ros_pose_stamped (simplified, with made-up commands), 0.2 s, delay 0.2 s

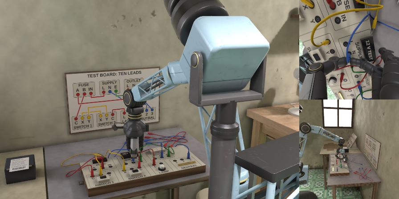R 624 49 897, -1 4 -100, 85 -52 -3, 4, tips 0 -16 159, 30 95 176, 0 12 161, -30 95 176. Camera -469 645 1519, 82 -51 -27, -53 -85 0
pose: {position: {x: 0.6240, y: 0.0487, z: 0.8965}, orientation: {x: -0.872, y: -0.490, z: -0.004, w: 0.020}}
gripper: {position: 0.0039}
thumb: {thumb_x: 0.0000, thumb_y: -0.0155, thumb_z: 0.1587}
index: {index_x: 0.0303, index_y: 0.0950, index_z: 0.1759}
middle: {middle_x: 0.0000, middle_y: 0.0117, middle_z: 0.1614}
ring: {ring_x: -0.0303, ring_y: 0.0949, ring_z: 0.1759}

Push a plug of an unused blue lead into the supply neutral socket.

pose: {position: {x: 0.6242, y: 0.0488, z: 0.8842}, orientation: {x: -0.872, y: -0.490, z: -0.003, w: 0.020}}
gripper: {position: 0.0000}
thumb: {thumb_x: 0.0000, thumb_y: -0.0004, thumb_z: 0.1485}
index: {index_x: 0.0303, index_y: 0.0954, index_z: 0.1758}
middle: {middle_x: 0.0000, middle_y: -0.0134, middle_z: 0.1441}
ring: {ring_x: -0.0303, ring_y: 0.0953, ring_z: 0.1758}
